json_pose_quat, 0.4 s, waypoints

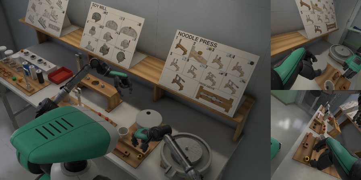R 437 10 94, 1 5 -100, 9 99 5, 36, tips 15 21 125, 23 72 126, 6 73 125, -10 40 66, -21 39 59. L 564 205 260, -24 -59 -77, -91 41 -3, 18, tips 15 -24 124, 15 -69 126, 7 -43 74, -10 -41 66, -21 -39 60. Base. Camera -216 -482 1120, 61 48 -63, 63 -78 0
{"right": {"position": [0.437, 0.010, 0.094], "rotation": [0.003, 0.044, 0.999, 0.026], "gripper": 0.036, "thumb": [0.015, 0.021, 0.125], "index": [0.023, 0.072, 0.126], "middle": [0.006, 0.073, 0.125], "ring": [-0.010, 0.040, 0.066], "little": [-0.021, 0.039, 0.059]}, "left": {"position": [0.564, 0.205, 0.260], "rotation": [0.275, 0.508, -0.793, 0.194], "gripper": 0.018, "thumb": [0.015, -0.024, 0.124], "index": [0.015, -0.069, 0.126], "middle": [0.007, -0.043, 0.074], "ring": [-0.010, -0.041, 0.066], "little": [-0.021, -0.039, 0.060]}, "base": [0.000, 0.000, 0.000]}

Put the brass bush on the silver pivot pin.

{"right": {"position": [0.437, 0.009, 0.054], "rotation": [0.003, 0.043, 0.999, 0.027], "middle": [0.006, 0.072, 0.125], "ring": [-0.010, 0.040, 0.065]}, "left": {"position": [0.563, 0.227, 0.265], "rotation": [0.322, 0.516, -0.763, 0.219], "gripper": 0.017, "index": [0.015, -0.069, 0.125]}}
